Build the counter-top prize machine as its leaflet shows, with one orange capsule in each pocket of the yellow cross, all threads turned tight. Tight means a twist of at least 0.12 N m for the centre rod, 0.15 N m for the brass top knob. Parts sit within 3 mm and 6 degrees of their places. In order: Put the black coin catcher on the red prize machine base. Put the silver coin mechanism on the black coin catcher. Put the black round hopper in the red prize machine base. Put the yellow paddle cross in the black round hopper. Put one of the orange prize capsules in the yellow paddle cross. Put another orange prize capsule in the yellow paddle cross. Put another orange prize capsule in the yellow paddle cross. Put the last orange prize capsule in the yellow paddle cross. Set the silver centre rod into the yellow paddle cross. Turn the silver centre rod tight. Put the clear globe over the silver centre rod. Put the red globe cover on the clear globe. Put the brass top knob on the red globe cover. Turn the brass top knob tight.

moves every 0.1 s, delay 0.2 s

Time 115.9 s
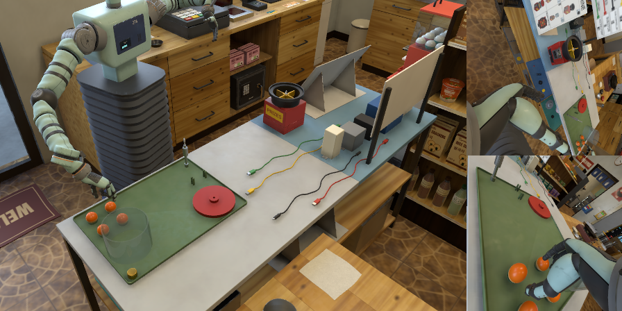C538 R392746501500600500598500479036t513506604i513572606m505536562e332686564 L477674712482508402455411501080t513510603i518411604m503410605e426669809

R502517508
R502522508
R501521505
R500516502
R500511501
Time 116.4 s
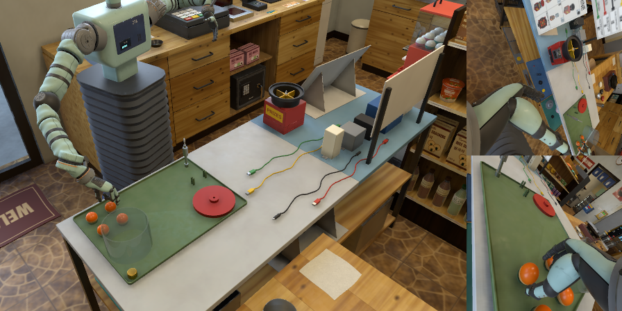C538 R393756505500600500598500479036t513506604i513572606m505536562e334691566 L477674712482508402455411501080t513510603i518411604m503410605e426669809

R500506501
R499502500
hold
hold
Rt500504500i500499500
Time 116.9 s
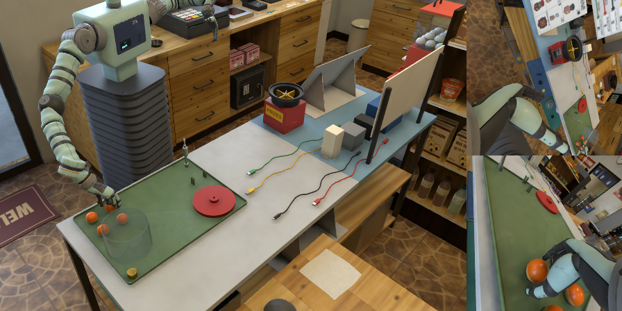C538 R393760505500600500598500479036t513506604i513572606m505536562e336693567 L477674712482508402455411501080t513510603i518411604m503410605e426669809

Rt500506500i500497500
hold
Rt500505500i500496500
Rt500504500i500496500
Ri500496500
Rt500503500i500495500
Rt500504500i500495500
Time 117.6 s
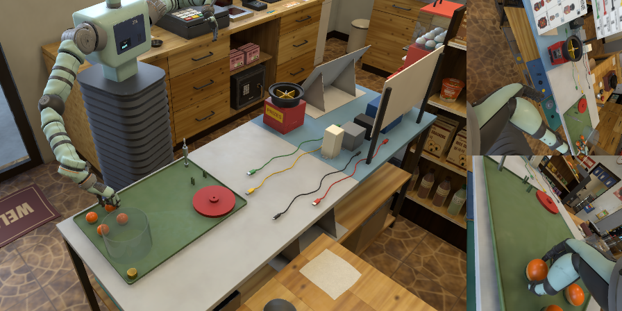C538 R393760505500600500598500479026t513514604i513567606m505536562e336693567 L477674712482508402455411501080t513510603i518411604m503410605e426669809

Rt500504500i500494500
Rt500501500i500497500
Rt500505499i500493499m500500499
Rt500507499i501492498m500500497
Rt500509499i501491498
Rm500500497
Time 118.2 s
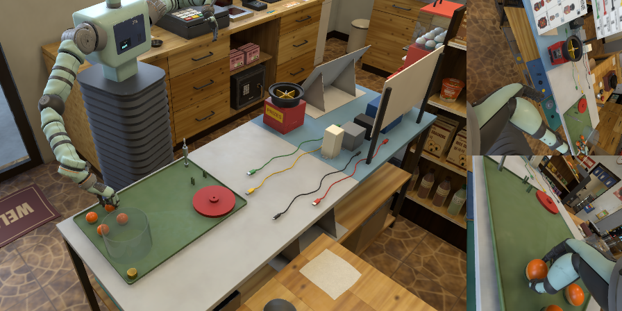C538 R393760505500600500598500479021t513515605i513562606m505536561e336693567 L477674712482508402455411501080t513510603i518411604m503410605e426669809

Rt501509499m500500497
hold
Rm500500497
R500498501
R500496501
R499493500m500501498
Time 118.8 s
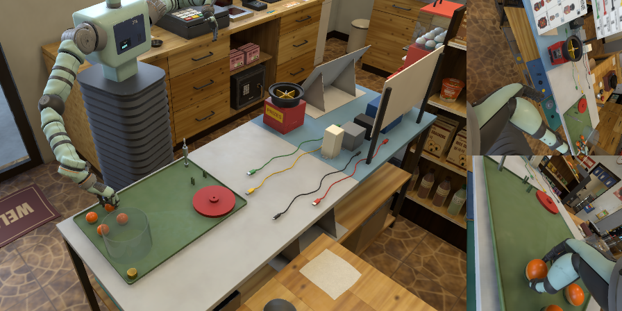C538 R393760505500600500598500479021t513516605i513562605m505536556e336693567 L477674712482508402455411501080t513510603i518411604m503410605e426669809

R499486500
R500479501
R500473501
R499470500t501510498
R499475500i501491498
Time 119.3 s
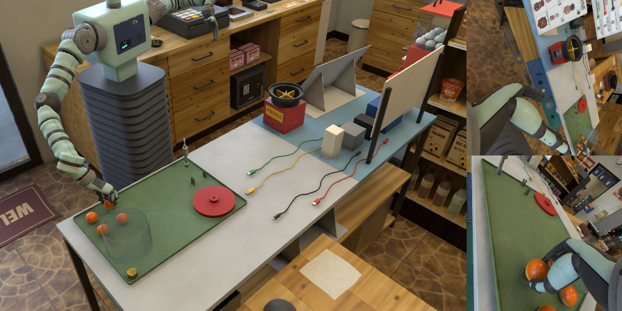C538 R393754505500600500598500479021t513516605i513562605m505537553e331689566 L477674712482508402455411501080t513510603i518411604m503410605e426669809

R500483501
R500491501t500509499
hold
hold
hold
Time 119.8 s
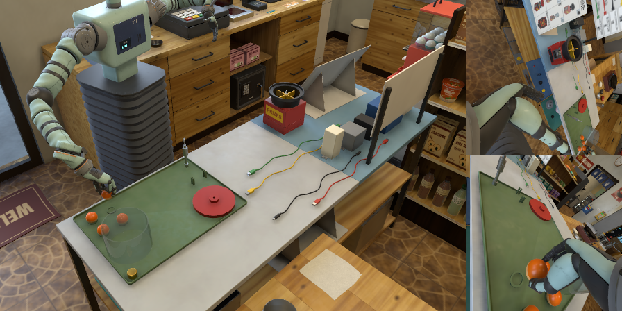C538 R393744505500600500598500479021t513516605i513562605m505537553e328685565 L477674712482508402455411501080t513510603i518411604m503410605e426669809

B502500503
B509500513
B519501527
B529502541
B537503552
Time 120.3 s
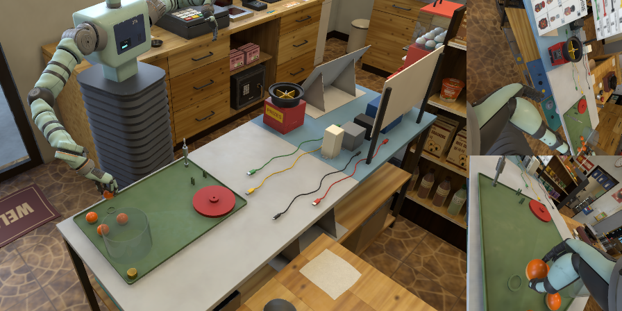C538 R399744505501600500598499481021t513516605i513561605m505537553e337685561 L477674714485508401455411499080t513510603i518411604m503410605e425669809

B543504561
B548505568
B550505571
B550505571
B548505568
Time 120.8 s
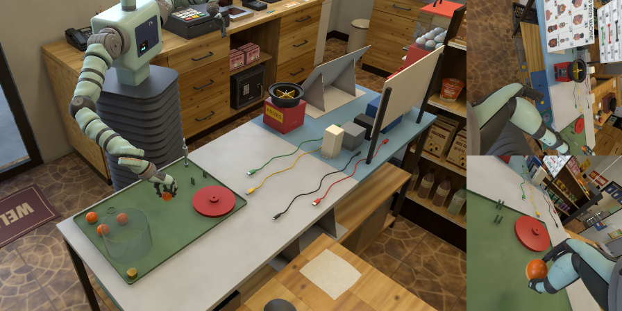C538 R462745505500600500600500504021t513516605i513561605m505537553e391685546 L491674727507509401456411489080t513510603i518411604m503410605e417669808

B544505563
B537504554
B530502542
B521501529
B510501515
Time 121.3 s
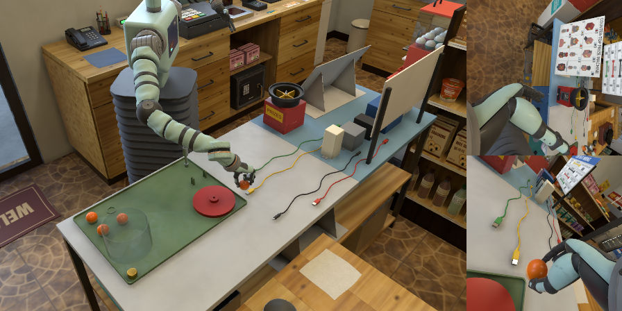C538 R524745522499600500596501527021t513516605i513561605m505537553e441685545 L501675744530509405460411479080t513510603i518411604m503410605e409670806

hold
hold
hold
hold
hold
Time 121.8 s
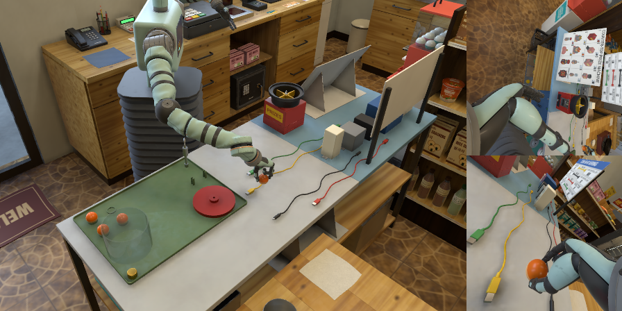C538 R533744526500600500595500531021t513516605i513561605m505537553e447685546 L500674748534508406461411478080t513510603i518411604m503410605e408669806

Rt502510498i501492499m500501499
hold
hold
R499497502
R502493509500499500500
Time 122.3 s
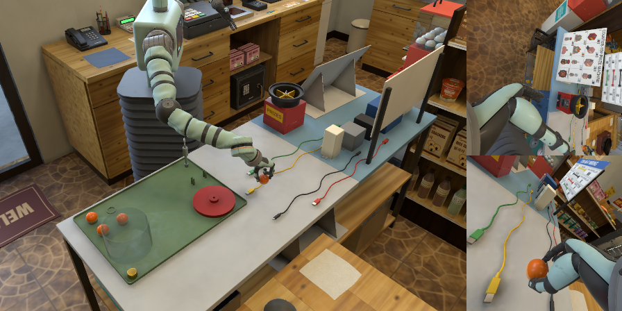C538 R534745526500600500595500531021t514517605i513562605m505538553e448685546 L502675748534508406461411478080t513510603i518411604m503410605e409669806

R506488518500497500500
R511484531500494499500
R515480542500491499500
R516479547501490500500
R516479549501490500500
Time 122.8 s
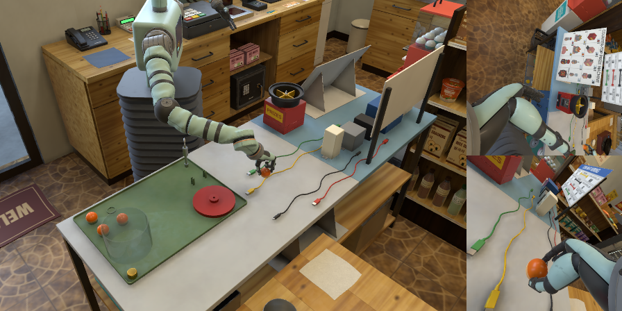C538 R537739537501600500593500537021t514517605i513562605m505538553e448682545 L501674748534508406461411478080t513510603i518411604m503410605e409669806

R515478549501488500500t500508498i501490498
R515477548501487500500
R515477548501486500500
R515476548500486500500
R515476548500485499500
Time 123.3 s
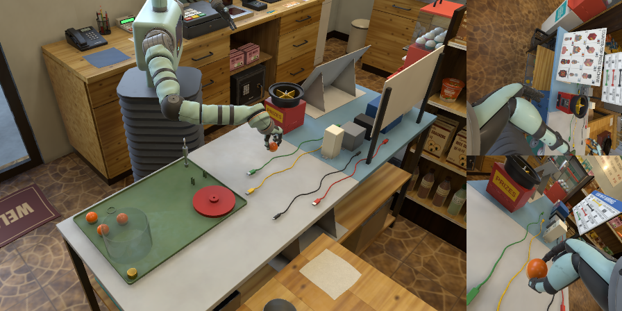C538 R546728563500600500582500557021t514516604i513562605m505538553e457680547 L501674748534508406461411478080t513510603i518411604m503410605e409669806

R516476547501484499500
R517477546501484500500
R518479547501484500500
R519480547500485500500
R519482548500485500500
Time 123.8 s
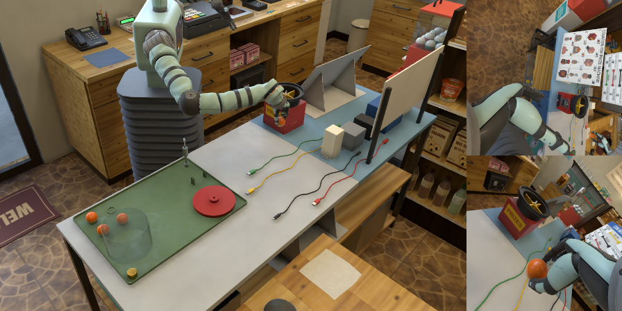C538 R555716590500600501562499578021t513516604i513562605m505538553e474679555 L502675748534508406461411478080t513510603i518411604m503410605e409669806

R518484549501486500500
R518486549500487499500
R517488549500488499500
R517491550500489500500
R516494551500490500500
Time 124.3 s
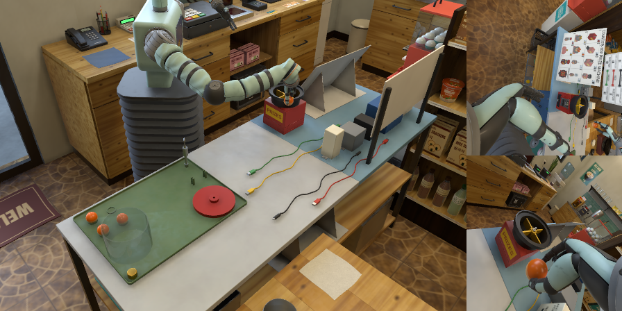C538 R566709617500600501539499592021t513516604i513562605m505538553e493676573 L502675748534508406461411478080t513510603i518411604m503410605e409669806

R515496551500490499500
R513501549500491499500t499510499
R511505545500493499500
R507510531500495499500
R503512516500497499500
